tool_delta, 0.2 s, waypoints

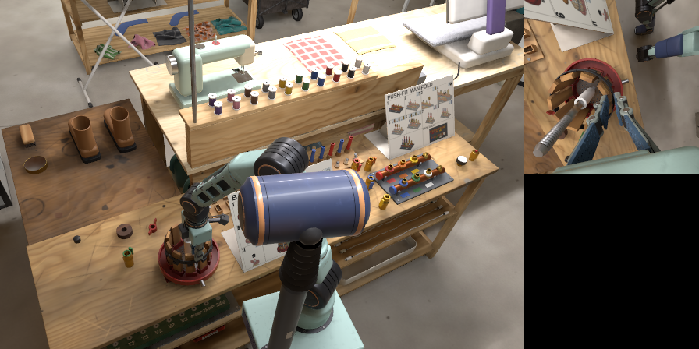R -109 1201 785, -2 100 5, 47 6 -88, 14. Base. Camera 1378, 6 72 69, 100 -8 0

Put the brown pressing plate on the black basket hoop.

R509496469500500500504 B500500500
